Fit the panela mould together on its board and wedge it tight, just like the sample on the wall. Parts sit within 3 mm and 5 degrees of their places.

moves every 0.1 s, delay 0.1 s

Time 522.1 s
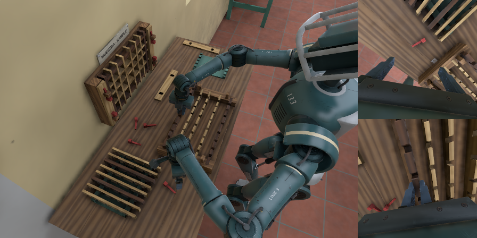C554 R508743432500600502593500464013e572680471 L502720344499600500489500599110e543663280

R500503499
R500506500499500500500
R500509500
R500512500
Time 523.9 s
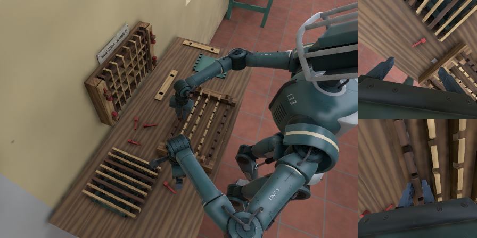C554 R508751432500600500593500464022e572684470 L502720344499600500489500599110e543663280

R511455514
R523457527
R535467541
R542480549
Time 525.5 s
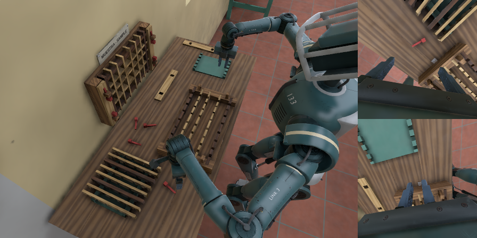C554 R564721498500600501593501464022e637668518 L502720344499600500489499599110e543663280

hold
hold
hold
B500501499
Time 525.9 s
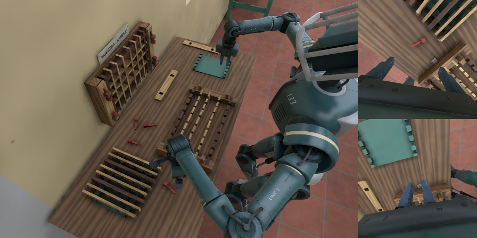C554 R565720500500600501593500464022e639668518 L502720344499600500489500599110e543663280

B502504490
B507510473
B512516455
B515521442
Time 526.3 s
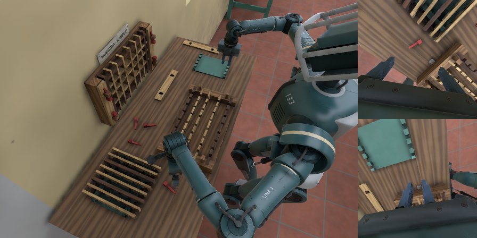C554 R568720501500600501591500459022e641668517 L498719348499600501494499600110e538663282

B517523436
B516522438
B513518448
B509513464
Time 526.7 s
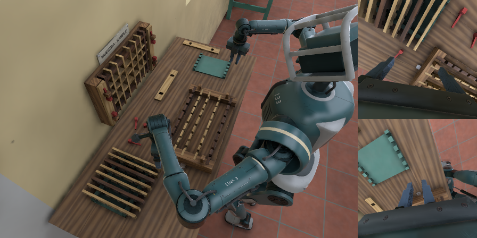C554 R580720505500600501583500444022e655668508 L484720367500600501511500599110e512663294

B505506483
hold
hold
hold
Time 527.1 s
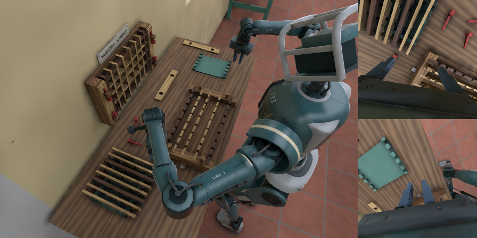C554 R583720506500600501580500440022e659668504 L481720372500600500516500599110e503663300

hold
hold
L492502493500489500460
L483504486500477500460
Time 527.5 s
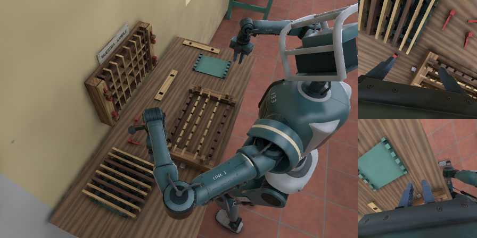C554 R583720506500600501580500440022e659668504 L481720372500600501515499599110e503663300

L476506480500467500460
L474506477500463500460
L473506476500461500460
L472506476500460500460
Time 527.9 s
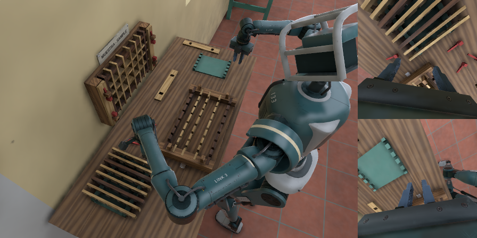C554 R583720506500600501580500440022e659668504 L471722364500600501467499595076e505664297

L472507476499461500460
L472507476499461500460
L472507477500461501500
L472506477500461501500
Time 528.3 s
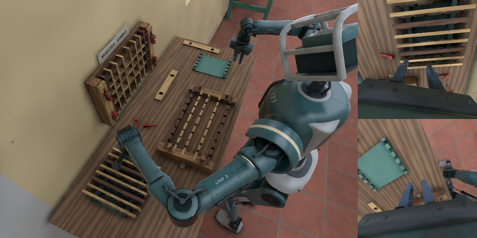C554 R583720506500600501580500440022e659668504 L459725354500600500421500562040e506665295

L473506476500461500500e499499501
L472506476500461500500e497498504
L472506477499461501500
L472507477499461501500
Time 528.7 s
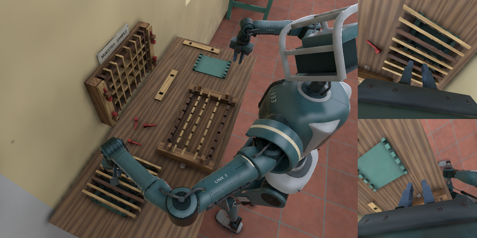C554 R583720506500600501580500440022e659668504 L447727344500600500401500510023e506665296

L472507476500461500500
L473507476500461500500
L472507476500460501500
L472508477499461501500
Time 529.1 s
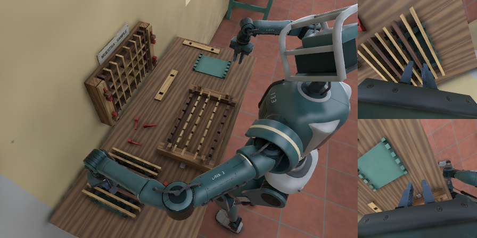C554 R583720506500600501580500440022e659668504 L436730334501600500411501455023e503666300

L472511476499461500500
L474516478500463500500
L479522483500471501500
L486526489499481501500
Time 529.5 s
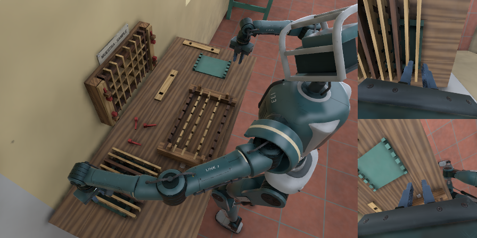C554 R583720506500600501580500440022e659668504 L425736325501600501448501415023e499669311

L493518494499491501500
L497507498
hold
L500500500
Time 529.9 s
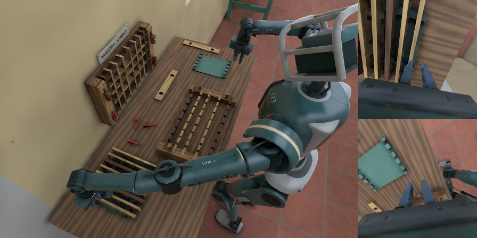C554 R583720506500600501580500440022e659668504 L422742323500600500459500409023e496674321

hold
hold
L508501500
L517502499
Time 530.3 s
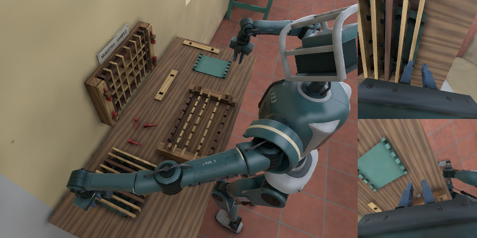C554 R583720506500600501580500440022e659668504 L422742323500600500458500409023e496674320

L522503498
L523506499501499500500
L525513500
L520520499
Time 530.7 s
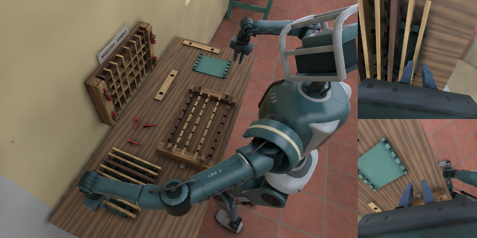C554 R583720506500600501580500440022e659668504 L431744322499600500459500409023e502672305

L510525499
L502522499
L500512500
hold
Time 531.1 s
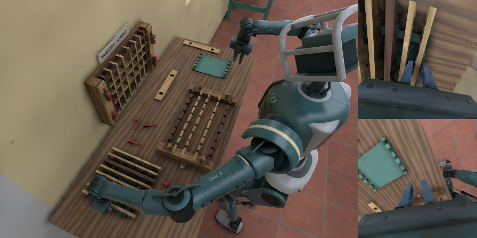C554 R583720506500600501580500440022e659668504 L435753322500600500459500409023e504674301

hold
L500499500500500500477
hold
hold
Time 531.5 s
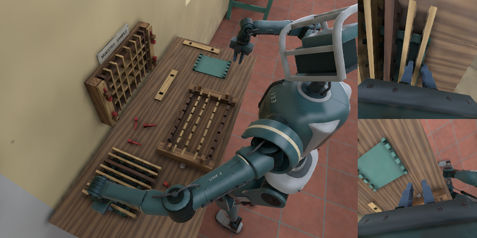C554 R583720506500600501580500440022e659668504 L435753322500600501459500409016e504674301

hold
hold
hold
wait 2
L500484501
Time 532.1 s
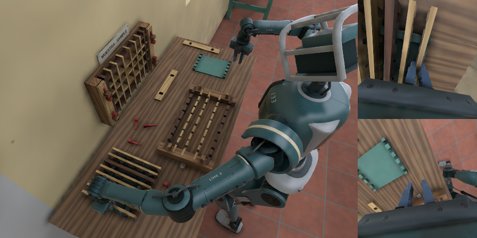C554 R583720506500600501580500440022e659668504 L435753322500600501459500409009e504674301

L500466501
L503448503
L509442507
L523452521e511483481
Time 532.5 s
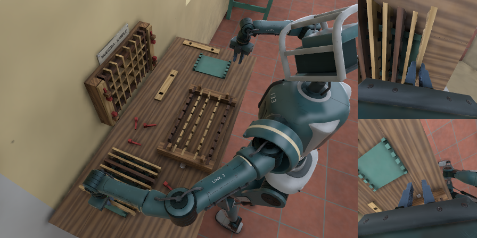C554 R583720506500600501580500440022e659668504 L436737323499600501459500409009e505670297

L538470535e512487481
L548487543
L552496546500499499500
L553501547
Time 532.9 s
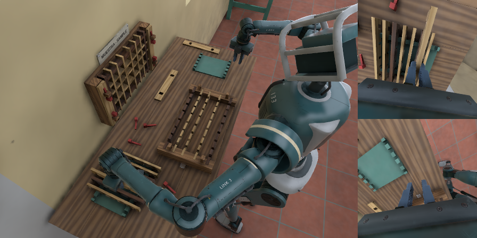C554 R583721506500600501580500440022e659668504 L452726337498600500459499409009e510664290

L553502547
L553501547
L552501547
L552501548
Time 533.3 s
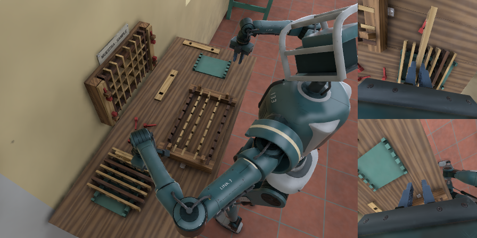C554 R583720506500600501580500440022e659668504 L473726356498600500460499408009e510665289

L553501548500499498500e483501524
L553501548e480500532
L552500547
L552500547
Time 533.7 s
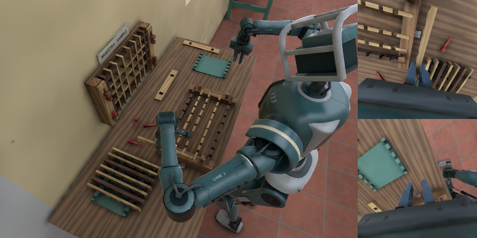C554 R583721506500600501580500440022e659668504 L495726375499600500461499408009e504665299

L552500547
L552501547500499500500
L550503545
L541512537
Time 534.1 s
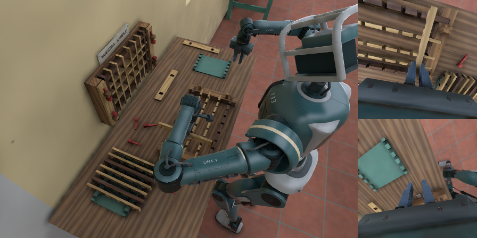C554 R583720506500600501580500440022e659668504 L516727395499600499461499408009e496668320

L530522527
L516529514e501513522
L507530506
L501520501
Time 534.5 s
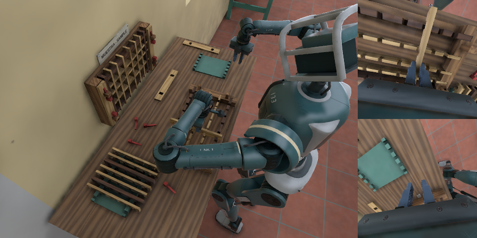C554 R583720506500600501580500440022e659668504 L527736404499600499461499408009e494673337

hold
hold
hold
L500502500
L500504500
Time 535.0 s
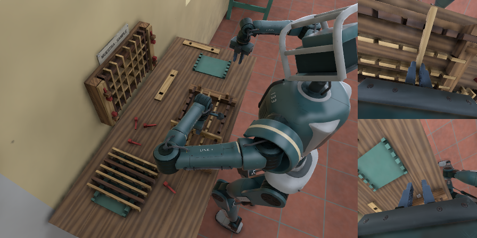C554 R583720506500600501580500440022e659668504 L527739404499600500461500408009e495675338

L500507500
L500508500
L500510500
L500509500501500500500
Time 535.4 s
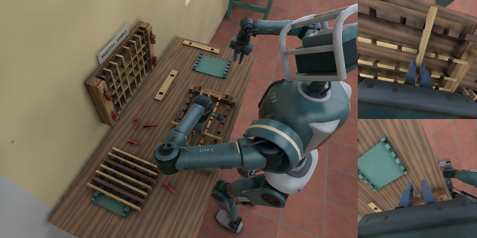C554 R583720506500600501580500440022e659668504 L527742404500600500461500408009e495677338

L500508500
L499506500
L500505500
L501504499
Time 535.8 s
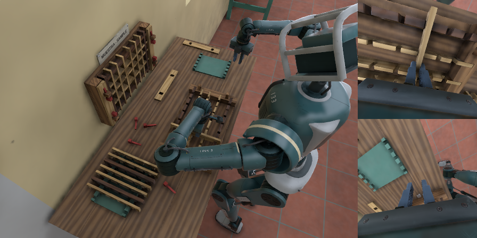C554 R583720506500600501580500440022e659668504 L527745405500600501461500408009e495678337

L501506499
L500508500
L500509500
L500508500
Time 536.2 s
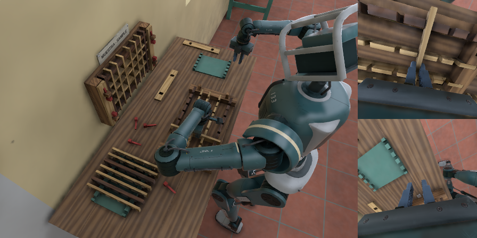C554 R583720506500600501580500440022e659668504 L527748404499600501461500408009e495680337

L500505500
hold
hold
L500501500500500500510
L500501500500500500509
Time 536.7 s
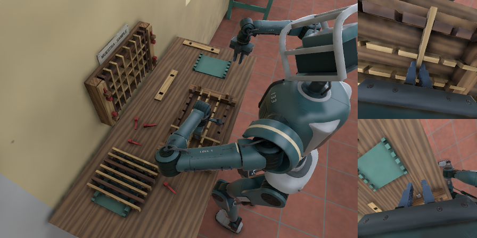C554 R583720506500600501580500440022e659668504 L527750405499600501461500408009e496681338

hold
hold
L500500500
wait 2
L500486500
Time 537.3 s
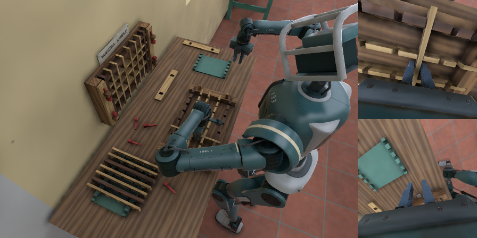C554 R583720506500600501580500440022e659668504 L527750405499600501461500408018e496681338

L498471499
L487460495
L473460489499500500504
L457473483e499478467
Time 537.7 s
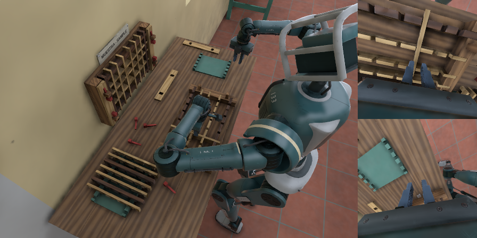C554 R583720506500600501580500440022e659668504 L524738403499600501461500408019e495676335

L447489479
L442498477500501500500
L441499477
L441500477500501500500
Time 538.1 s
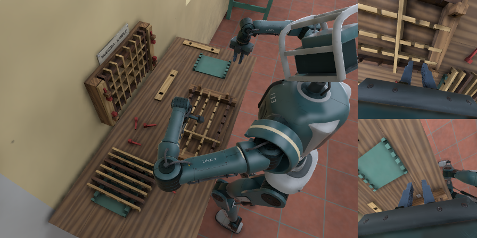C554 R583720506500600501580500440022e659668504 L502733395500600500461500408022e496670321

L441501477
L441501477
L442500477
L442500476500501501500e501497497
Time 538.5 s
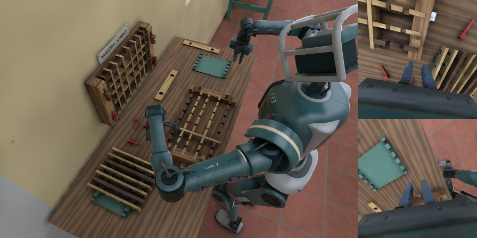C554 R583720506500600501580500440022e659668504 L478733385500600500460500408022e498669313

L442501477e499497503
L444505478e497500509
L448511480e496504513
L462518486
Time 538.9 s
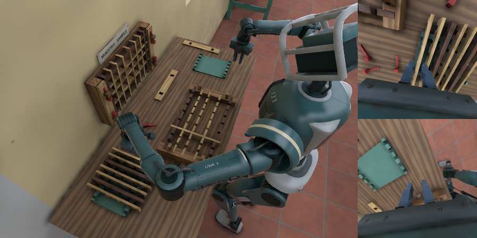C554 R583720506500600501580500440022e659667504 L454734375500600500459500409022e497668314

L479522493500501501500
L492517497
hold
hold
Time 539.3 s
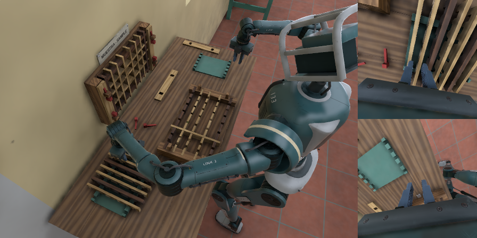C554 R583720506500600501580500440022e659668504 L446741372500600500459500409022e496671319

L500500501
hold
L502500501
L515502501
L528505501
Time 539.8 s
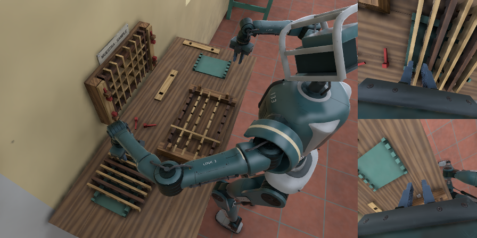C554 R583720506500600501580500440022e659668504 L446741373499600500459500409022e496672318

L531512501
L525518501
L514524501
L505525500
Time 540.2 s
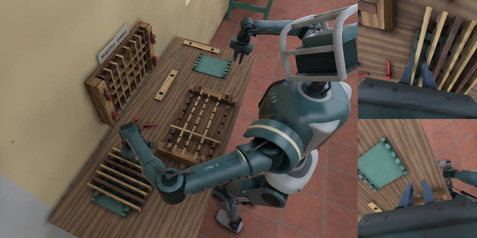C554 R583720506500600501580500440022e659668504 L457746373499600500459500409022e498672313

L501517500
hold
hold
L500500500500500500478
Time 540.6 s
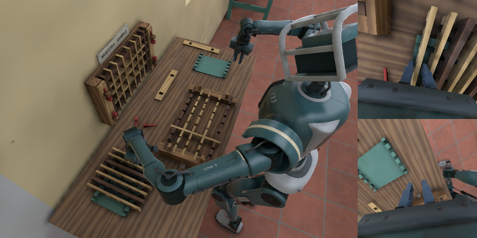C554 R583720506500600501580500440022e659668504 L458753373499600500459500409022e498675313

hold
hold
hold
hold
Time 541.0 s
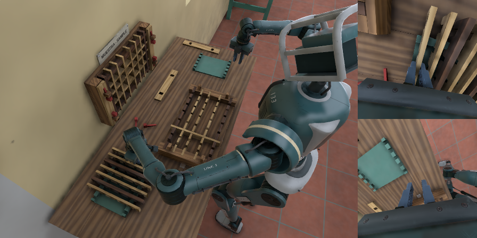C554 R583720506500600501580500440022e659668504 L458753373499600500459500409010e498675313

hold
L500484500
L500467500
L501449503
L507443507
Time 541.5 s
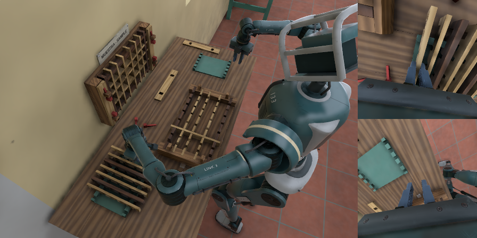C554 R583720506500600501580500440022e659668504 L458747373499600500459500409009e499673312

L522452519
L537469532e495488511
L546485542
L548495544500499499500
